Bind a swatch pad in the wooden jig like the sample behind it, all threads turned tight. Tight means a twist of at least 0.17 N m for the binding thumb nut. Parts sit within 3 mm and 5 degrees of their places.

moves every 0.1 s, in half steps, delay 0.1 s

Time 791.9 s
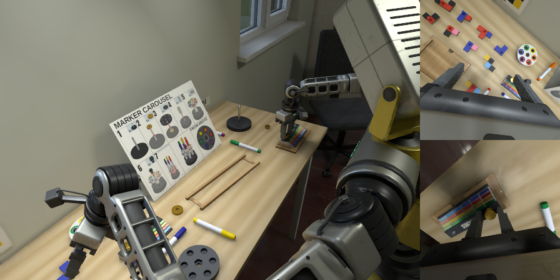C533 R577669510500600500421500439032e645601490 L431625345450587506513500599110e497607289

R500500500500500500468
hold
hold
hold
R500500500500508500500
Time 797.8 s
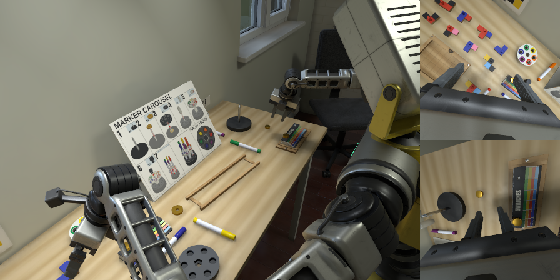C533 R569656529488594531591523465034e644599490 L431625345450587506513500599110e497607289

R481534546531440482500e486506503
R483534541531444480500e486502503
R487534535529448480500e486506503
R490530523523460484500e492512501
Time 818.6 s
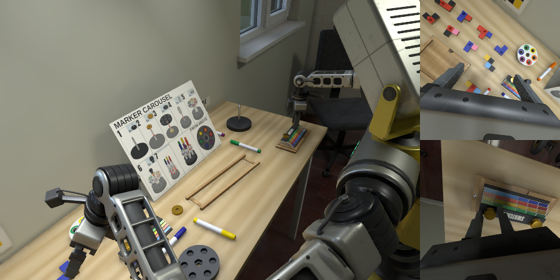C533 R592669533500600500498500400032e648599489 L431625345450587506513500599110e497607289

R500500500500392500500
R500500500500392500500
R500500500500392500500
R500500500500392500500
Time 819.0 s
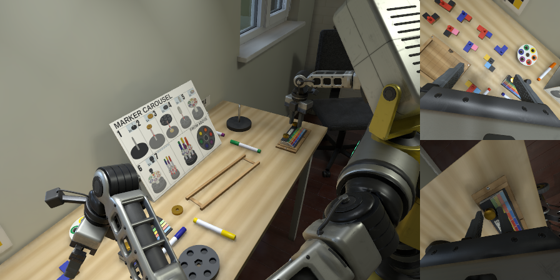C533 R592669533500600500571500429032e648599489 L431625345450587506513500599110e497607289

R500500500500392500500
R500500500500392500500
R500500500500392500500
R500500500500392502500e502494500
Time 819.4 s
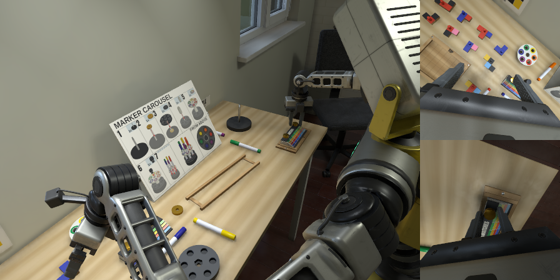C533 R592669533500600500600500502032e648600489 L431625345450587506513500599110e497607289

R500500500500392502500
R500500500500392500500
R500500500500392500500
R500500500500392500500
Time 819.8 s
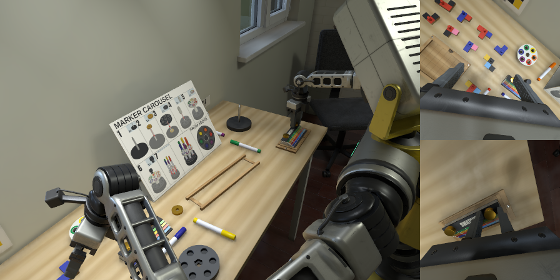C533 R592669533500600499568500574032e648599489 L431625345450587506513500599110e497607289

R500500500500392500500
R500500500500392500500
R500500500500392500500
R500500500500392500500
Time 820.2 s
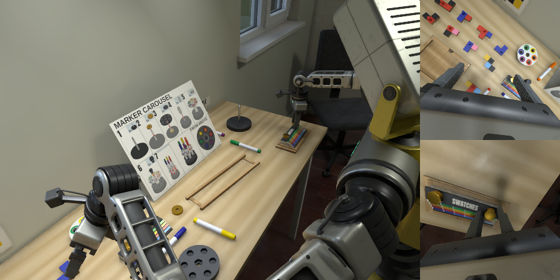C533 R592669533500600500494500600032e647600489 L431625345450587506513500599110e497607289

R500500500500394502500e500490502
R500500500500394502500
R500498500500392500500
R500500500500392500500
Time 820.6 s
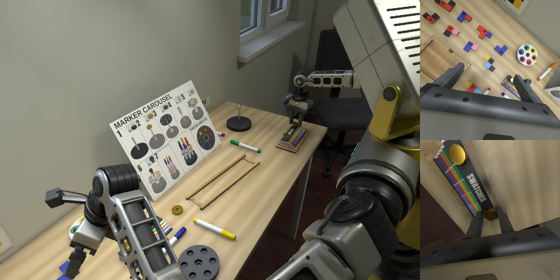C533 R592668533500600500424500565032e648599489 L431625345450587506513500599110e497607289

R500500500500392500500
R500500500500392500500
R500500500500400500500
R500500500500436500500
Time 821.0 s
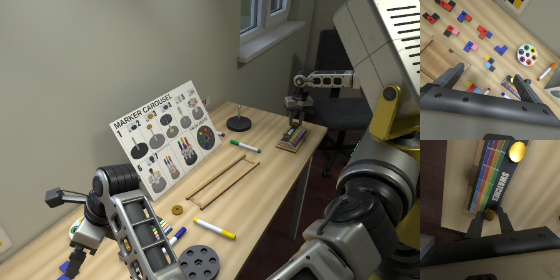C533 R592668533500600500400500491032e648599489 L431625345450587506513500599110e497607289

hold
hold
R500502500500500500487
hold
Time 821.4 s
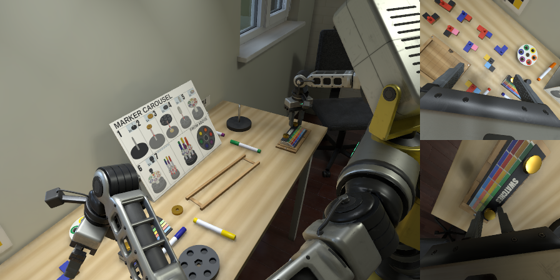C533 R592668533500600500404500472032e648599489 L431625345450587506513500599110e497607289

hold
R500500500
R500500500500508500500
R500500500500546500493
R500500500500586500504
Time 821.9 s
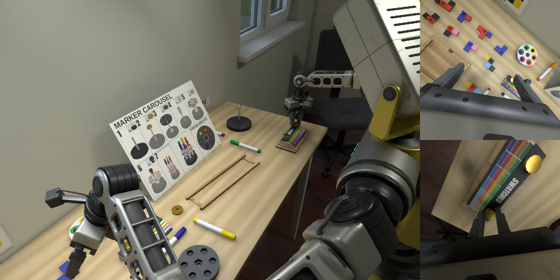C533 R592669533500600500403500474024e648599489 L431625345450587506513500599110e497607289

R500500500500604500500
R500500500500606500500
R500500500500608500500
R500500500500608500500
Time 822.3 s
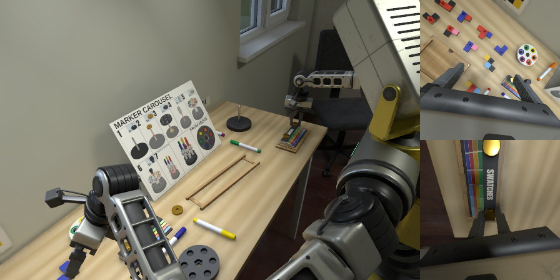C533 R592669533500600500410500543024e648600489 L431625345450587506513500599110e497607289

R500500500500608500500e500496500
R500500500500608500500
R500500500500608500500
R500500500500608500500
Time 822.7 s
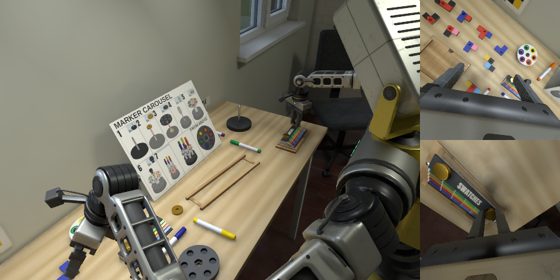C533 R592669533500600500468500595024e648599489 L431625345450587506513500599110e497607289

R500500500500608500500
R500500500498608500500
R500500500498608500500
R500500500500608500500e498494502
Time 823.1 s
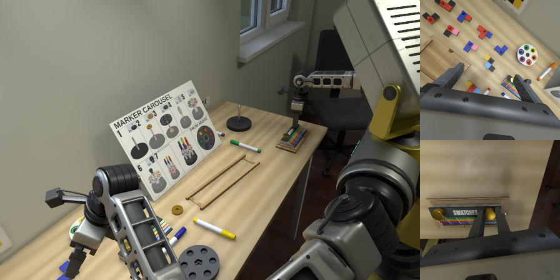C533 R592669533500600500547500589024e648600489 L431625345450587506513500599110e497607289

R500500500500608500500
R500500500500608500500
R500500500500608500500
R500500500500608500500
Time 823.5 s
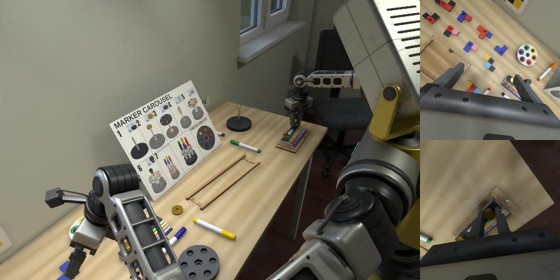C533 R592669533500600500596500528024e648599489 L431625345450587506513500599110e497607289

R500500500500608500500
R500500500500608500500
R500500500500608500500
R500500500500608500500
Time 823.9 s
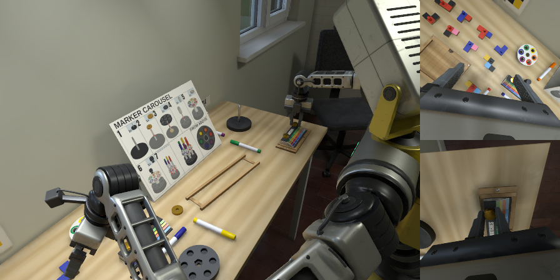C533 R592669533500600500587500450024e648600489 L431625345450587506513500599110e497607289

R500500500500608500500e498492502
R500500500500608500500
R500500500500608500500
R500500500500600500500
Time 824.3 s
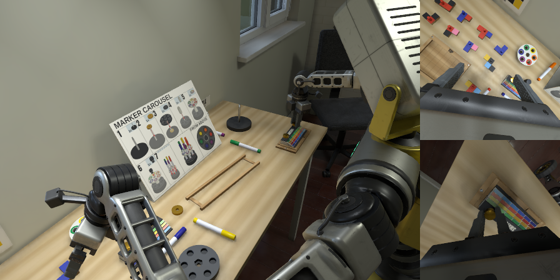C533 R592669533500600500524500403024e648599489 L431625345450587506513500599110e497607289

R500500500500564500500
R500500500500524500500
hold
hold
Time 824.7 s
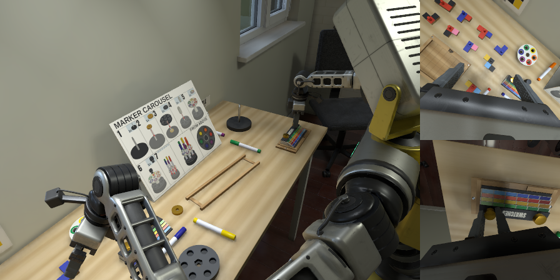C533 R592669533500600500476500403024e648599489 L431625345450587506513500599110e497607289

R500500500500500500510
R500500500500500500508
hold
hold
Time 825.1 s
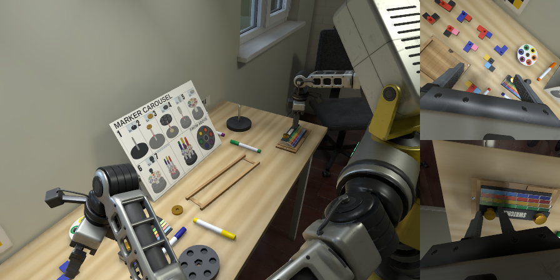C533 R592669533500600500476500403032e648599489 L431625345450587506513500599110e497607289

R500500500500492500500
R500500500500454500500
R500500500500414500500
R500500500500396500500
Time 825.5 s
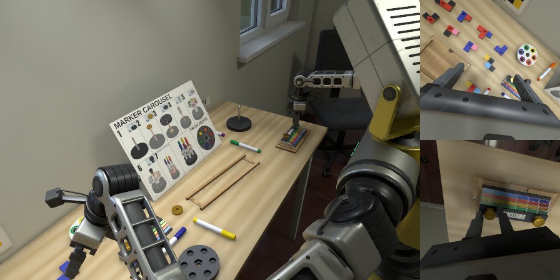C533 R592669533500600500490500401032e648599489 L431625345450587506513500599110e497607289

R500500500500394500500
R500500500500392500500
R500500500500392500500
R500500500500392500500
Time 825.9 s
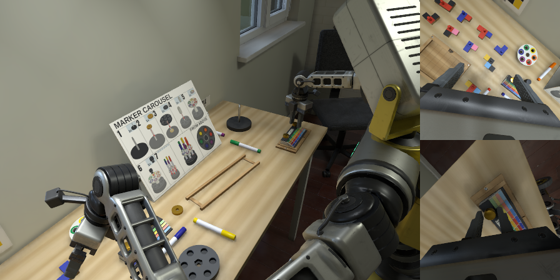C533 R592669533500600500563500422032e648600489 L431625345450587506513500599110e497607289

R500500500500392500500
R500500500500392500500e500494500
R500500500500392500500
R500500500500392500500
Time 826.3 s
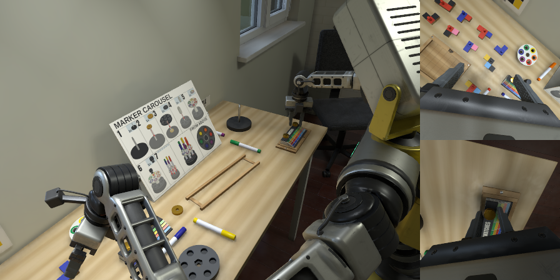C533 R592669533500600500600500492032e648600489 L431625345450587506513500599110e497607289

R500500500500392500500
R500500500500392500500
R500500500500392500500
R500500500500392500500
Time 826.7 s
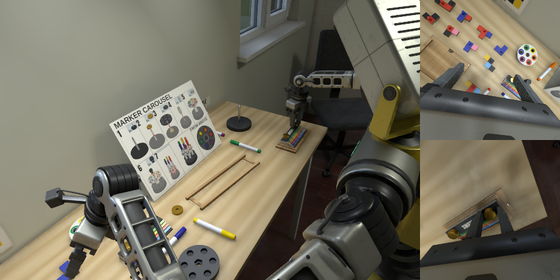C533 R592669533500600500575500566032e648600489 L431625345450587506513500599110e497607289

R500500500500392500500
R500500498500392500500
R498500500500392500500e500494500
R500500500500394500500
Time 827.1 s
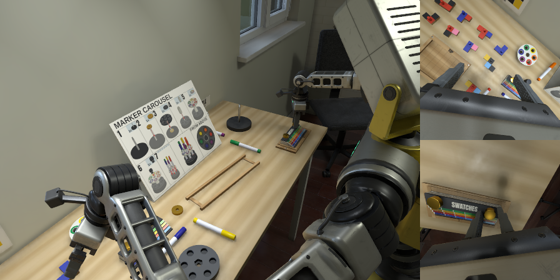C533 R592669533500600500504500600032e648600489 L431625345450587506513500599110e497607289

R500500500500394500500
R502500500500392500500
R500500500500392500500
R500500500500392500500
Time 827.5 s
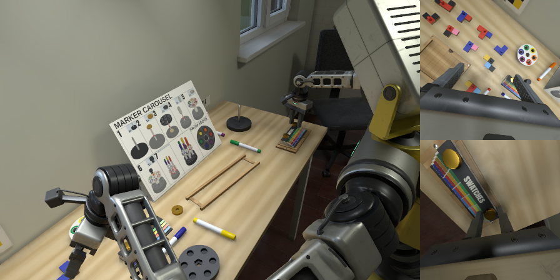C533 R592669533500600500431500572032e648599489 L431625345450587506513500599110e497607289

R500500500500392500500
R500500500500392500500
R500500500500400500500
R500500500500436500500
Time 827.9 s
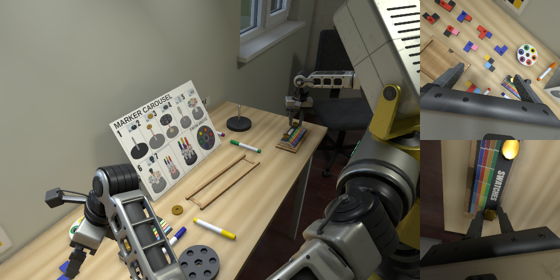C533 R592669533500600500400500500032e648600489 L431625345450587506513500599110e497607289

hold
hold
R500500500500500500487
hold
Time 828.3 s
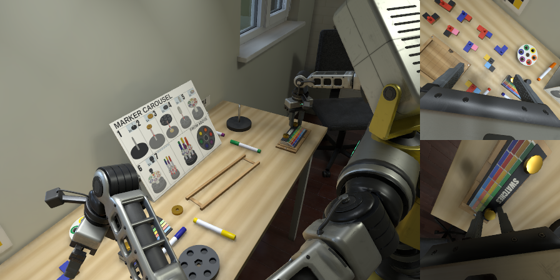C533 R592669533500600500404500472032e648600489 L431625345450587506513500599110e497607289

hold
hold
R500500500500508500493
R500500500500546500504e494494504
R500500500500586500500
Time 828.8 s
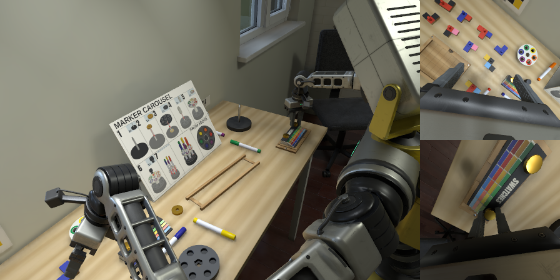C533 R592669533500600500403500474024e648600489 L431625345450587506513500599110e497607289

R500500500500604500500
R500500500500606500500
R500500500500608500500
R500500500500608500500
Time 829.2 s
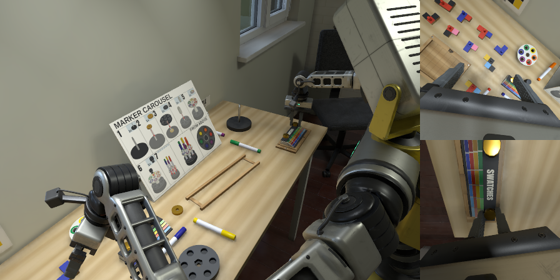C533 R592669533500600500410500543024e648599489 L431625345450587506513500599110e497607289

R500500500500608500500
R500500500500608500500
R500500500500608500500
R500500500500608500500e500494500
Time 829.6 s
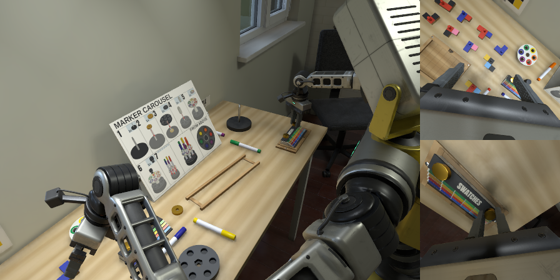C533 R592669533500600500468500595024e648600489 L431625345450587506513500599110e497607289

R500500500500608502500
R500500500500608502500
R500500500500608500500
R500500500500608500500
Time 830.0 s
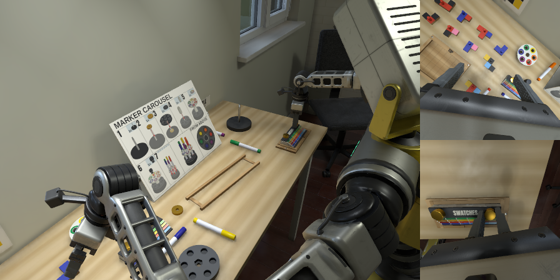C533 R592669533500600500547500588024e648599489 L431625345450587506513500599110e497607289

R500500500500608500500
R500500498500608500500
R500500498500608500500
R500500498500608500500
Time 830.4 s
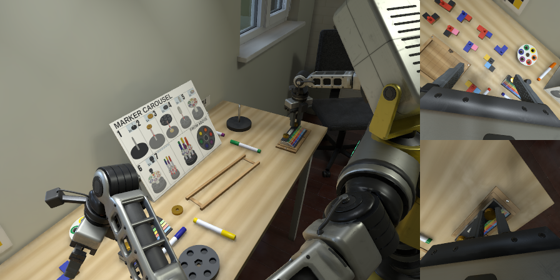C533 R592669533500600500596500528024e648600489 L431625345450587506513500599110e497607289

R500500498498608500500e500496500
R498500498498608500500
R498500498500608500500
R500500498500608500500
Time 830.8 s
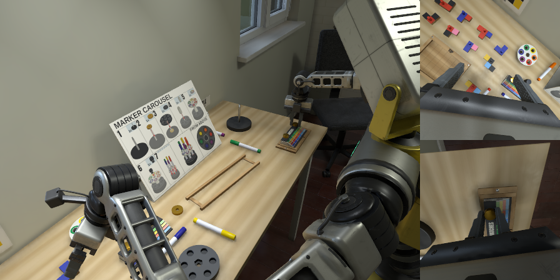C533 R592669533500600500586500450024e648599489 L431625345450587506513500599110e497607289

R500500498500608500500
R500500498500608500500
R498500500500608500500
R498500500500600502500e498494502
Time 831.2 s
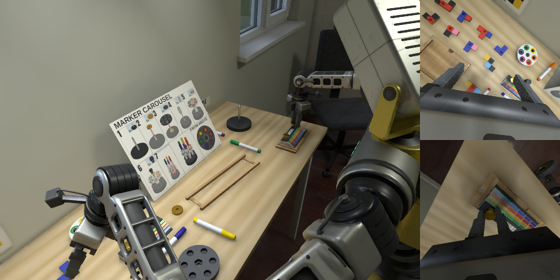C533 R592669533500600500524500403024e648600489 L431625345450587506513500599110e497607289

R500500500500562502500
R500500500500524500500
hold
hold
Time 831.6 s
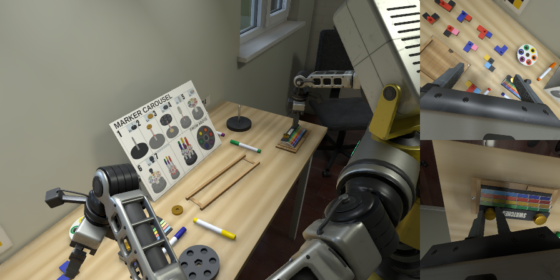C533 R592669533500600500476500403024e648599489 L431625345450587506513500599110e497607289

R500500500500498500510
R500500500500498500508
R500500500500500500500
hold
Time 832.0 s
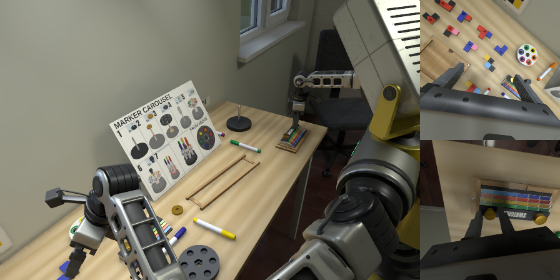C533 R592669533500600500476500403032e647599489 L431625345450587506513500599110e497607289

R500500500500492500500
R500500500500456500500
R500500500500416500500
R500500500500396500500
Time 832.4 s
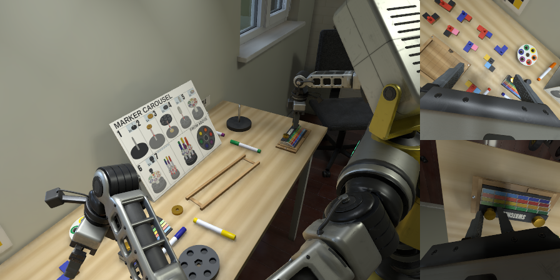C533 R592669533500600500489500401032e647599489 L431625345450587506513500599110e497607289

R500500500500392500500
R500500500500392500500
R500500500500392500500
R500500500500392500500
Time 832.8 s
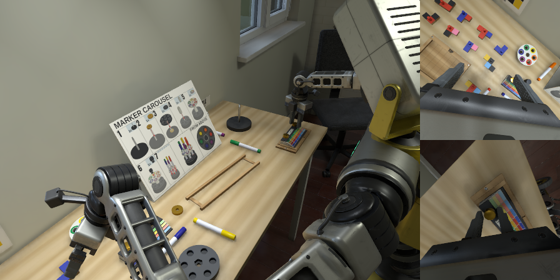C533 R592669533500600500563500422032e648600489 L431625345450587506513500599110e497607289

R500500500500392500500
R500500500500392500500
R500500500500392500500e500496500
R500500500500392500500
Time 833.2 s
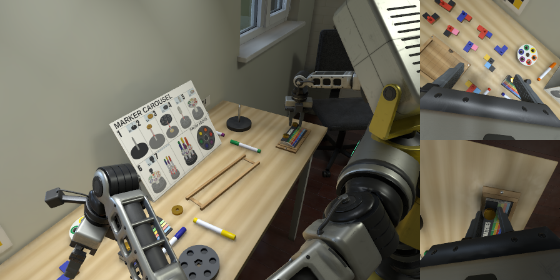C533 R592669533500600500600500492032e647600489 L431625345450587506513500599110e497607289

R500500500500392500500
R500500500500392500500
R500500500500392500500
R500500500500392500500
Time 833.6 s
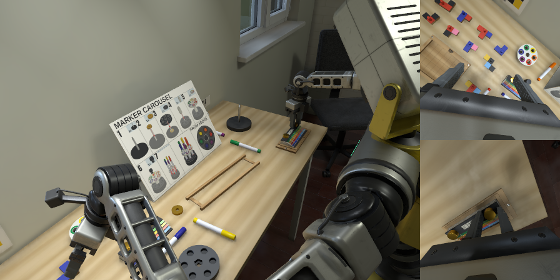C533 R592669533500600500575500566032e647600489 L431625345450587506513500599110e497607289

R500500500500392500500
R500500500500392500500e502492500
R502500500500392500500
R500498500500394500500
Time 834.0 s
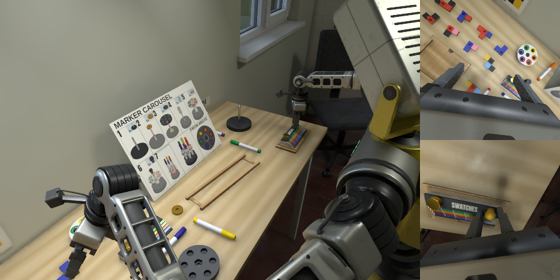C533 R592669533500600500504500600032e647599489 L431625345450587506513500599110e497607289

R500500500500392500500
R500500500500392500500
R500500500500392500500
R500500500500392500500
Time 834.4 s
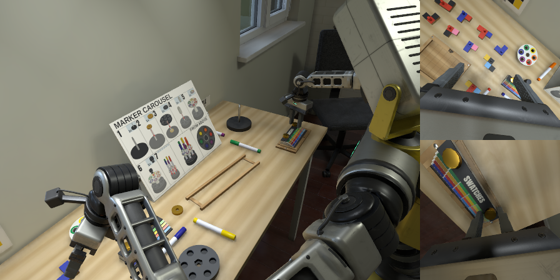C533 R592669533500600500431500572032e648599489 L431625345450587506513500599110e497607289

R500500500500392500500
R500500500500392500500
R500502500500400498500
R500502500500438498500
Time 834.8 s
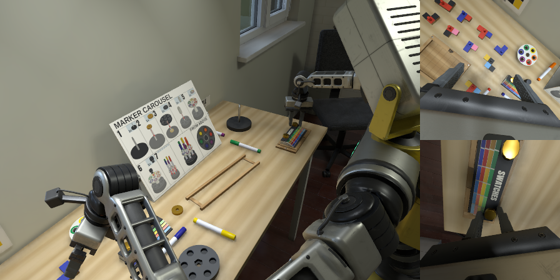C533 R592669533500600500400500500032e648600489 L431625345450587506513500599110e497607289

R500500500500478500500
hold
R500500500500500500468
hold
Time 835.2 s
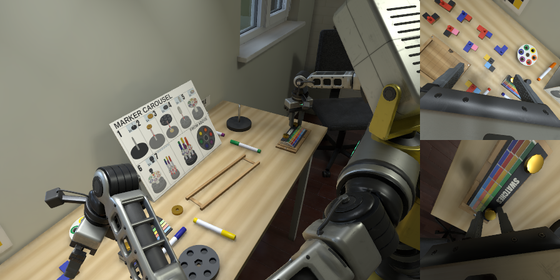C533 R592669533500600500404500472032e648600489 L431625345450587506513500599110e497607289

hold
hold
R500500500500506500500
R500500500500542500500
R500500500500580500500e500494500
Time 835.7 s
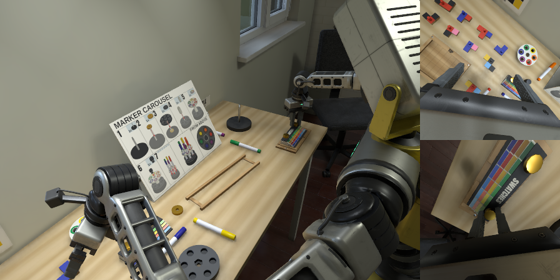C533 R592669533500600500403500474024e648600489 L431625345450587506513500599110e497607289

R500500500500598500500
R500500500500602500500
R500500500500602500500
R500500500500602500500
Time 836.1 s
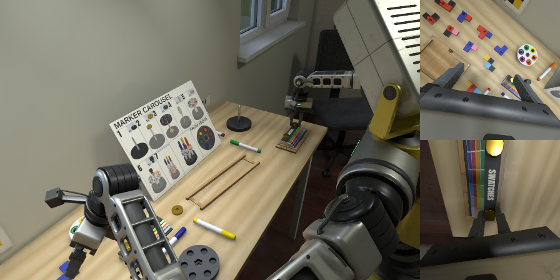C533 R592669533500600500408500539024e648599489 L431625345450587506513500599110e497607289

R500500500500602500500
R500500500500602500500
R500500500500602500500
R500500500500602502500
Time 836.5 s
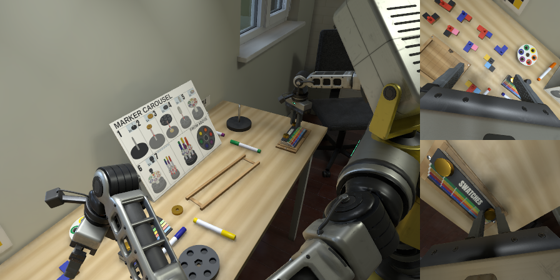C533 R592669533500600500460500592024e647600489 L431625345450587506513500599110e497607289

R500500500500602502500e500492502
R500500500500602500500
R500500500500602500500
R500500500500602500500
